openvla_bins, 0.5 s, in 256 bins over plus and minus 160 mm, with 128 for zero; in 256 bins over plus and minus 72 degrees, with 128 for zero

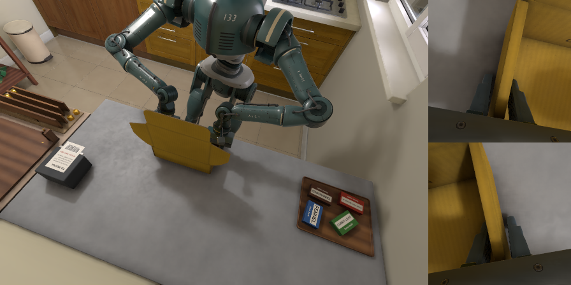R -220 -15 883, -21 80 56, -95 -31 9, 22. L 4 56 857, -18 82 55, -95 -29 12, 22. Base. Camera 762, 8 -55 -83

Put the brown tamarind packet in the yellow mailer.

132 111 110 128 128 128 52 131 111 109 128 128 128 52 128 128 128
